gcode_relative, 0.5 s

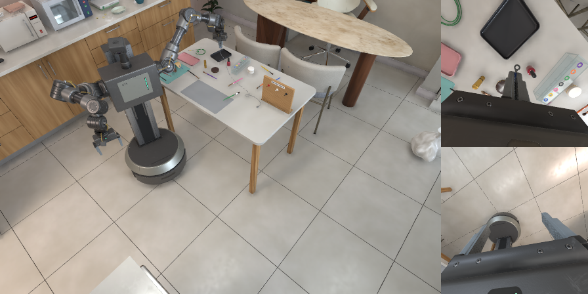R 561 -310 236, 0 0 -100, 0 -100 0, 110. L -89 808 159, -5 7 -100, 76 66 1, 4. Base. Camera 1762 -267 1449, -56 31 -77, 52 85 -4

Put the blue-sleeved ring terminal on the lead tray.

T2 G91 G1 X-68.6 Y14.9 Z-60.8 A-3.2 B-2.5 C18.0 S0.0
